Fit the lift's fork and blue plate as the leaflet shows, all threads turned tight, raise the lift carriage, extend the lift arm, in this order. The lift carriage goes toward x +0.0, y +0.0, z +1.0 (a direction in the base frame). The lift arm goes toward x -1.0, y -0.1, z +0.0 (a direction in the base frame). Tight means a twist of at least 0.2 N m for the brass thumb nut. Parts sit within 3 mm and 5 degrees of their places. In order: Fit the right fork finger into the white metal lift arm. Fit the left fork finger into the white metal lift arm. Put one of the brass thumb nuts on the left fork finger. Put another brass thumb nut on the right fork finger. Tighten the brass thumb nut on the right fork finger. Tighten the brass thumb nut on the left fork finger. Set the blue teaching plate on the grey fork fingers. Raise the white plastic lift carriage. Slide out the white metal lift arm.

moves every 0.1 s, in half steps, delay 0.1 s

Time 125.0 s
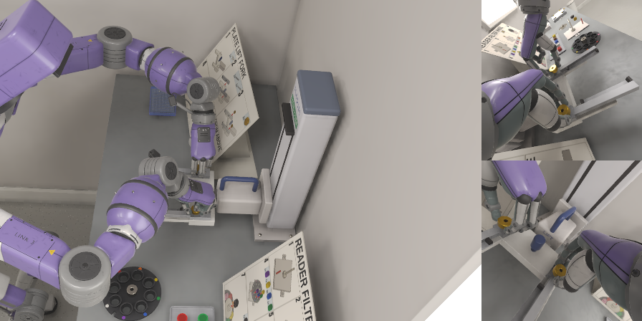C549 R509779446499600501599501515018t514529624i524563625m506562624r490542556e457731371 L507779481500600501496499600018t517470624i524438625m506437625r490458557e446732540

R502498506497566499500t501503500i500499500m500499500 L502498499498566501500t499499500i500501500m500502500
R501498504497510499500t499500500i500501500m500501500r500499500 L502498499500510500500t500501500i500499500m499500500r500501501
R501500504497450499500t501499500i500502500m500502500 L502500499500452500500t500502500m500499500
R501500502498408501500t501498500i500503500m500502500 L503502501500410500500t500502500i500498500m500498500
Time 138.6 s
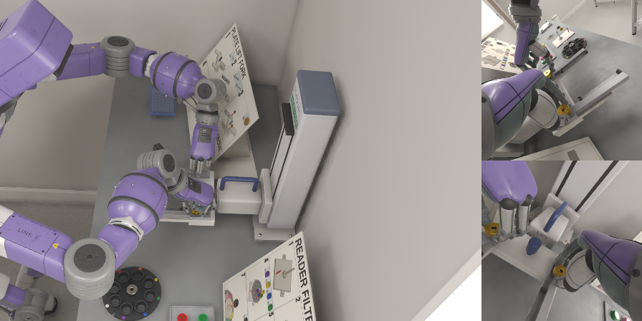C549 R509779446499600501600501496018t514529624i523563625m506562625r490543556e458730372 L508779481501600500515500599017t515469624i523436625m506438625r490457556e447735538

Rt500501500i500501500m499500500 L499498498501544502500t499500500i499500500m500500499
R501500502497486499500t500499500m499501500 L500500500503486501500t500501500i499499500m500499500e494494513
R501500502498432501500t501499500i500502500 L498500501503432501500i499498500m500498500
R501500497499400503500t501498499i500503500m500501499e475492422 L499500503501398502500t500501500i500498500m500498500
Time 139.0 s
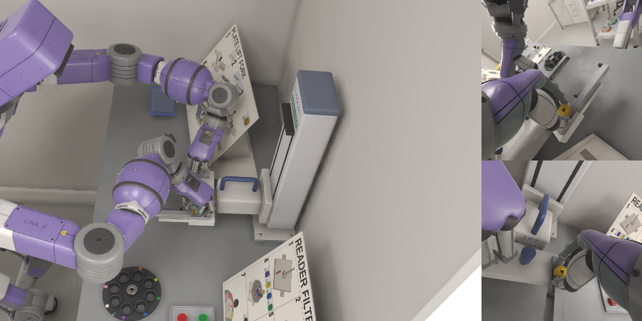C549 R509779447500600500598500479021t514527625i523563625m505564625r490543556e461729381 L508779481501600500532500595020t514471624i523435625m506437624r490457556e453733528

R501500497499388503500t500498499i500503500m500502499 L497500503500386500500t501502500i500497500m500497500
R501500497500390500500t500496500i500505500m501506500r500499504 L498500501498390501500t501505500i501495500m500494500r500501504e445488576
R501502497502396499500t501497500r500499505e483490460 L497500499497396499500r500503506
R501500497503404501500i500503500r500499506 L499500498497404499500i501498500r500503507
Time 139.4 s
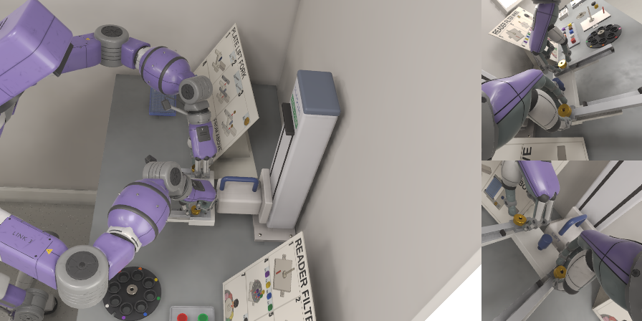C549 R509779447500600499585501552029t514524624i523568625m506568625r490542558e456728367 L508779481500600501457499590028t515475624i523431625m506432625r490458558e442733546

R504498499503410501500r500499505 L497500499497410499500r500501506e482496520
R504500499501412502500r500499505 L498500501498412501500r500500504e494524502
R502500499500410500500t500505500i500495500m500496500r500499504 L500502500500408500500t500494500i500505500m500504501r500499503
R500500500500404500500t500504500 L502502499500402500500t500495500
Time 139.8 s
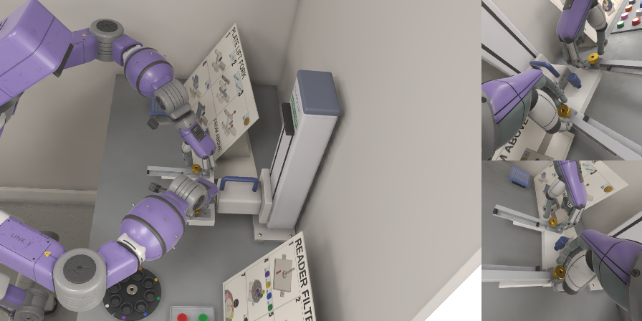C549 R509779446500600499537501593031t515524624i523570625m506570625r490541564e455728366 L507779481500600500412500547032t515477624i524430625m506430625r490460565e438732551

R500500500502396499500t500504500m500496500 L502500499500396500500t500495500i500505500m500504500r500500501
R500500500501390502500t500503500i500497500m500496500 L501500502500390500500t500499500i500501500m500501500
R500502500501400502500t500503500 L500500500502400499500t501489497i499505499m500505498r500500499
R499500503500434500500t501508498i500496499m500497499r500500499 L500500500502434499500t503477492i498510497m499510496r500500497
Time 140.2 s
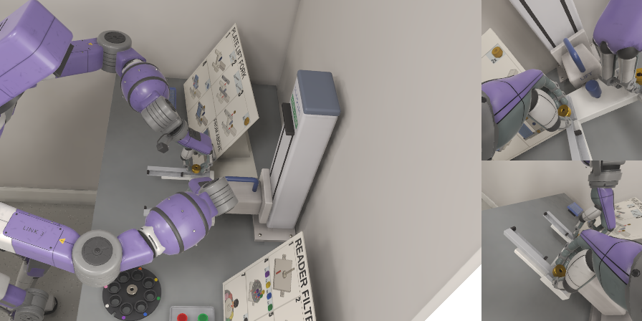C549 R509779446500600500465500594022t515528624i523564625m506564625r490540566e460733380 L507779481500600499403500475023t515472625i524435625m506434625r490460566e444735543

R501500502497486499500t502522493i499490497m500491496r500500497e503490520 L500500500503486501500t504468487i498514495m499514494
R500500500496548500500t503533486i498485494m499487493 L503498501503548501500t505474490i498511496m500509496r500500497
R500500500497592499500t502530488m499489495r500500497 L503498501501592502500t505474490i498512496m500509496r500500497e459486560
R500498500500610500500t502529489i498486495m499489495r500500497 L503498501500610500500t504475491m500508497
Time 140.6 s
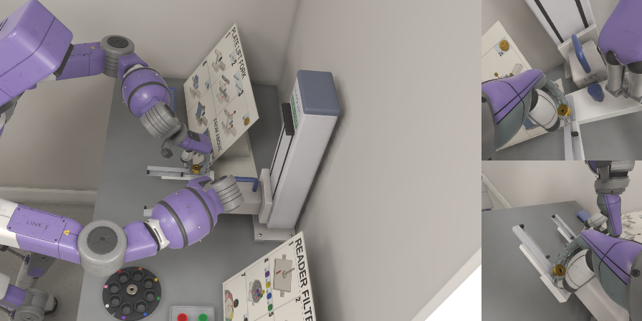C549 R509779446500600499469501595017t516530624i524562625m506562624r490540563e462732385 L507779481500600500402500479017t514469624i523437625m506438624r490460562e446736539

R501498502502608499500t502526490i498488496m500489496e471478411 L502498499500610500500t503477492i499511496m500507497r500500497
R503498501502598499500t502524492i498489497m500490497r500500497 L502498499500600500500t503480493i499510497m500506498e474484533
R501498502502592499500t502521493i498492498m500492498 L503498501498592501500t503482494i499508497m500505498r500499497
R501498502502590499500t502516495i498494498m500495498r500501497e490482478 L503498501498590501500t502485496i499507498m500504499
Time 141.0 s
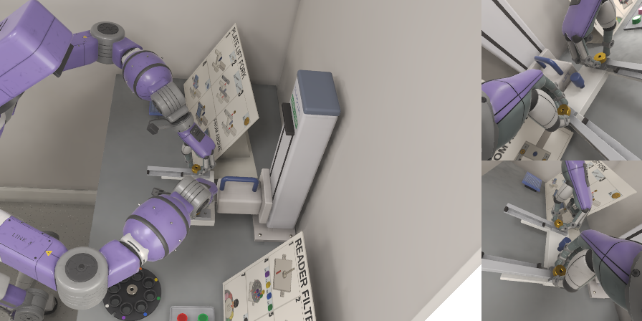C549 R509779446500600499541501591017t515529624i524561625m505562624r490541560e456729367 L507779481500600501414499550017t514469624i523437625m506438624r490460559e438734550

R501500502500588500500t502512497i499496499m501496499r500501497 L502500499498588501500t502486496i499507498r500499498
R503500501500590500500t502508498i499498499m501498499 L502500499500590500500t501487496r500499498
R503500501500598500500t502507498r500501499 L500500500500596500500i499507498m500503499
R501500502500610500500m500498499r500502499e525496555 L500500500500608500500t500487496r500499499
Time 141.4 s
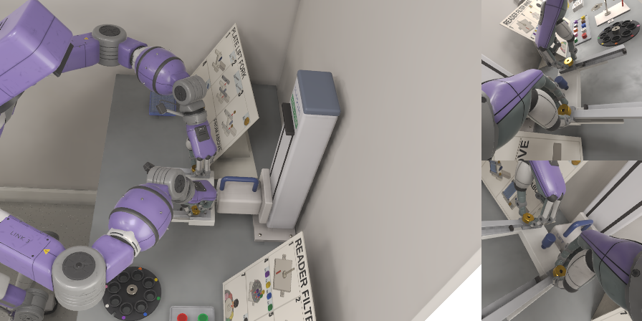C549 R509779446500600499587501550019t515529624i524562625m506563625r490542557e455726365 L508779481500600501460499592018t515470624i523436625m506438624r490458556e440734548

R501500502500616500500t502509498m500497499 L500500500500614500500
R502500499500616500500t502511497i499496499m500495498e530500591 L500500500501616502500m500504498e567480389
R500498500497582499500t501505499i500498500m500498499r500499500 L499498498501582502500t500494498i500503499m500502499
R500498500497536499500t500499500i500501500m499500500 L499498498501536502500t500501500i499500500m500501500
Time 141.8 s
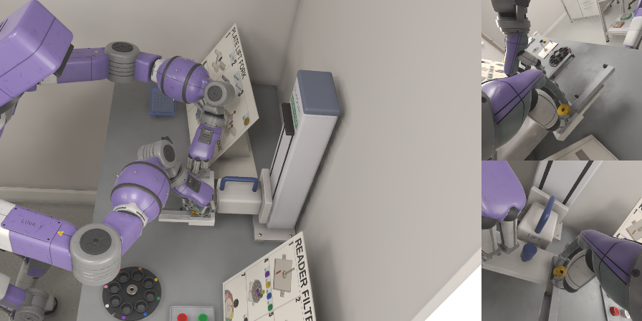C549 R509779446500600501597500474018t515529624i523561625m507563625r490543556e460726378 L508779481501600499536500593018t515469624i524436625m506438624r490457556e451735532

R500500500498476501500t500498500i500502500m500501500 L498500501503474501500t500501500i500499500m500499500
R500500500499424503500t500498500i500503500m500502500 L498500501503424501500t499501500i500498500m500498500e459506579
R499502498499394503500t500498500i500503500m501502500 L499500503503394501500t500501500i500497500m500497500
R499500498500386500500t500496500i500504500m500504500e471498423 L498500501500384500500t500504500i500496500m500496500
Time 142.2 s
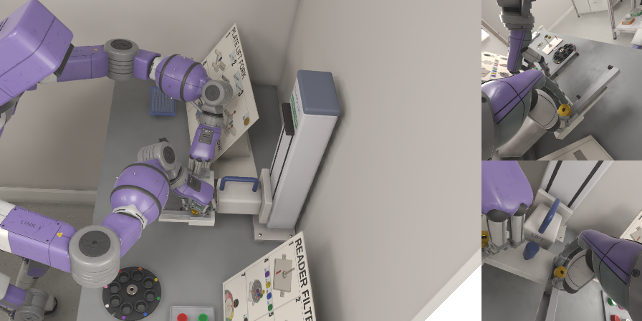C549 R509779447500600500600500500023t515526624i523564625m506565625r490542556e460726377 L508779481501600501511499599022t515472624i524434625m507436625r490457556e450734533

R499500498500392500500t500496500 L497500499497390499500t501505500m500495500r500502505
R501500497500402500500t500498500i500504500m500504500r500499504e484490463 L497500499497402499500t500504500i500498500r500503506e458478552
R501500497503410501500r500499505 L498500501498410501500i500499500r500502507
R503500497503410501500i500503500r500499505 L498500501498410501500i500499500r500500505e485494516
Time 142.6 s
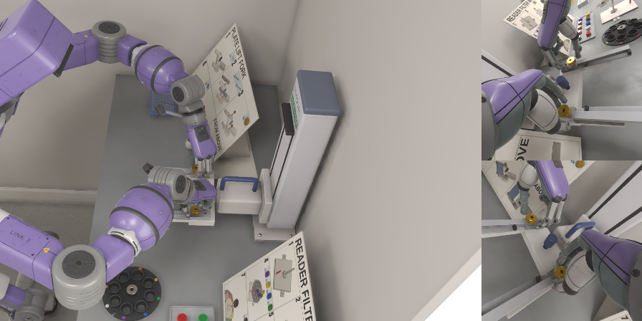C549 R509779447500600499574501567031t515523624i523568625m506569625r490542558e455725365 L508779481500600501441499581031t515476624i524431625m507431625r490460561e440732549

R501502497501412502500r500499506 L499502498497412499500r500500504e494526502
R503500501501408502500t500505500i500497500m500495500r500499506e513542536 L500500500499408498500t500495500i500504500m500504500r500500503
R501500502501400502500 L500500500500400500500t500496500
R500502500501390502500 L502500499500390500500t500496500i500505500
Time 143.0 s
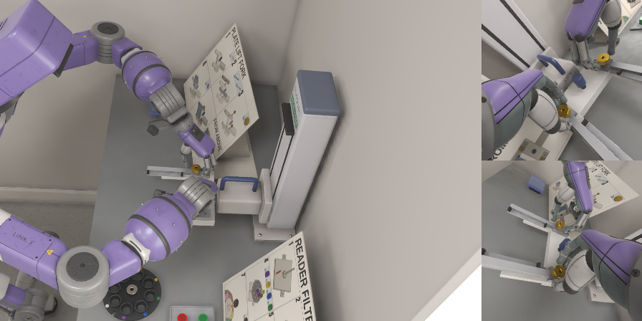C549 R509779446500600499519501598028t515525624i523568625m507568625r490540565e456729367 L507779481500600500404500529028t515475624i524432625m507432625r490460566e438733550

R500500500500386500500t500499500i500497500m500496500 L502502499500386500500t500497500i500504500m500504500
R498500501500404500500i500497500 L500500500502404499500t500497500i500503500m500503501
R499498503500446500500i500497500 L498500501503444501500t501494498i500502499m500502499r500500499
R500500500498500501500t501513497i500496499m499495498r500500498 L500500500503498501500t502480494i499508497m499507497r500500497
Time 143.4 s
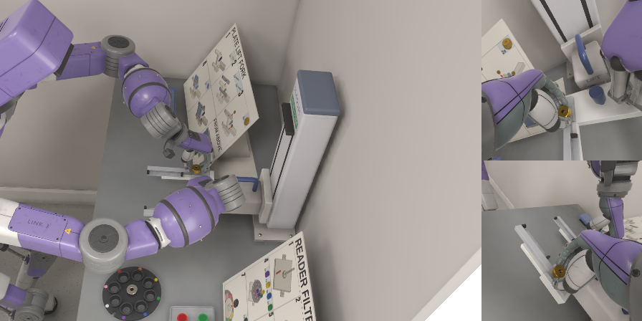C549 R509779446500600501451499587023t515526624i523564625m507563625r490540566e462733387 L508779481501600499408501460021t514473624i524437625m507437625r490460566e446736539

R501502497496560500500t503528491i499490497m499489495r500500497e486504428 L500500500501560502500t504469488i498514495m499512494
R501502497497598499500t505539483i498484494m499484492 L500500500501598502500t504469487i498514495m499512494r500500497
R498500501500610500500t505534486m499486493r500500497e467492389 L501500502500610500500t504469487i498515495m500512495r500500497
R498500501502606499500t505530488m499487494r500500497 L501498502500608500500t504472489m500511495r500500497e461488549
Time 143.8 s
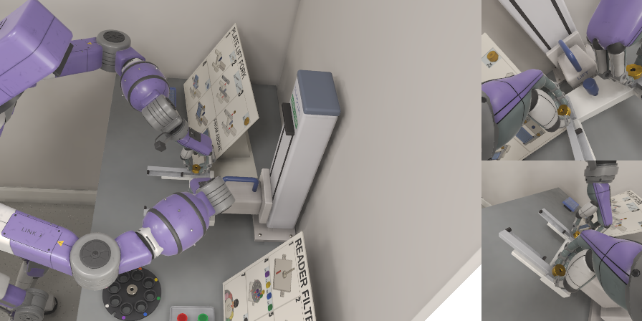C549 R509779446500600499492501600016t514531623i524563625m506560624r490540564e460733378 L507779481499600501400499502016t515469623i524438624m506438624r490460563e443736544

R499498503502600499500t505526490i497488496m500489495r500500497 L503498501500602500500t503475491i498513496m500510496r500500497e477478530
R499500503502594499500t505522493i498490497m501492497r500500497 L503500501498594501500t502478493i498511497m500509497r500500497
R499500503502590499500t505515495i498494498m501495498r500500497e494486485 L502500499497590499500t501483495i498509498m500506498
R499500503502592499500t505512497i499495499m500497499 L502500499497594499500t501486496i498507498m500504498r500499498
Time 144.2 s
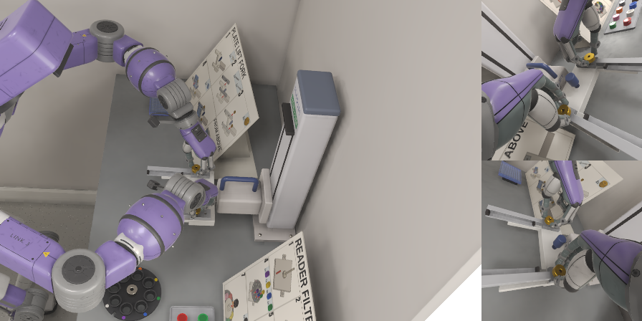C549 R509779446499600499558501582016t513530624i524563625m506560624r490540560e455728365 L507779481500600501424499565017t515470624i525438625m506439624r490460559e438733550

R500500504499596498500t505508498i499497499m500498499r500501498 L502500499500598500500t500489497i498505498m500503499r500499498
R500500504499606498500t505507499r500501498 L503500501501608502500t500493498i499504499m500501500
R500500504500612500500i499495498 L501500502498614501500t499493498r500499499
R501500504500618500500t504511497i498494498m500496498r500501499e530500585 L500500500498618501500t499491497i499507498m500503499e567494400
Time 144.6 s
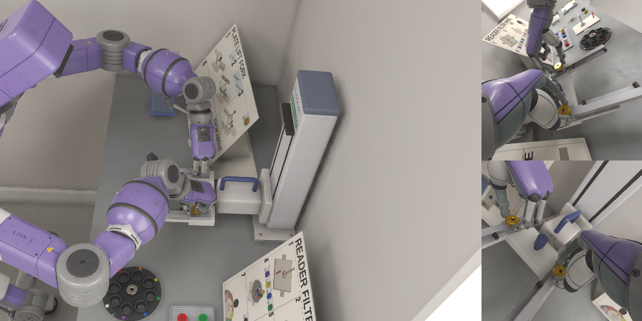C549 R509779446500600500597500525018t514530624i524563625m506561624r490541557e456727367 L508779481500600501485499599018t516470624i524436625m506438625r490459557e443735544

R501500504497608499500t504513496i498493498m500494498 L499500498498608501500t499490497i498508497m500504498r499498499e564476393
R501498504497568497500t504514496r500502499 L499500498500570500500
R501498504497526499500t505517495i499492498m500494498 L500498500500528500500t499488497i499508498m500504498
Rm500493498 Lt499484495i499510497m500506498
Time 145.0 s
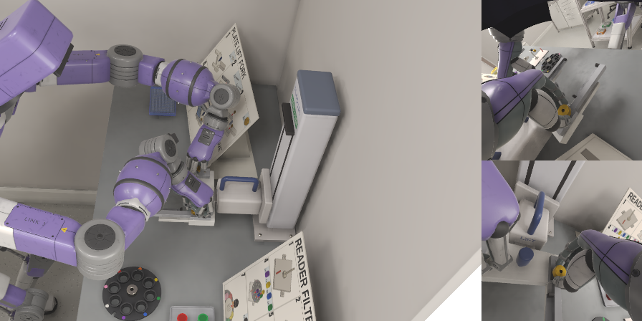C549 R509779446500600500594500465017t514529624i523563625m506561624r490543556e461728382 L507779481501600500544500590018t515470624i523437625m506438624r489457556e453733526

hold
Rt503511497i499495498m500496498 Lt500492498i499505499m500503499
R501500504500496500500t501503499i500499499m500499499 L500500500500496500500t500498500i499501500m500501500
R501500504500484500500t500499500i500501500m500501500 L500500500500484500500t500501500i500499500m500499500
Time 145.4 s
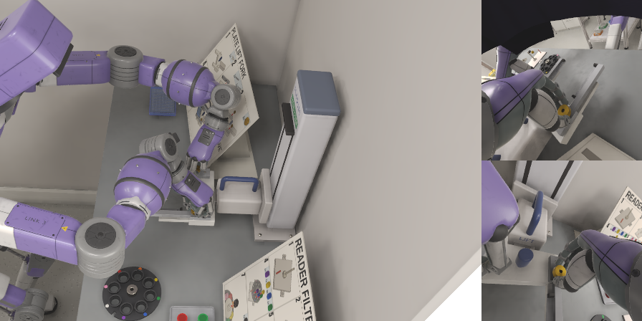C549 R509779446500600500593500464017t514529624i523563625m505561625r490543556e462728383 L507779481500600500545500589018t514470624i524437625m506438625r489457556e454733525

R501500502500446500500t500499500i500502500m500502500 L501500502500446500500t500501500i500498500m500498500
R501500502498408501500t500499500i500502500m500502500e479494427 L501500502500410500500t500501500i500498500m500498500e448504594
R500500500498386501500t501498500i500503500m500502500 L499500503500388500500t501502500i500497500m500497500
R500498500501384502500t500496500i500505501m500506500r500499502 L498500501498384501500t501504500i500496500m500496500
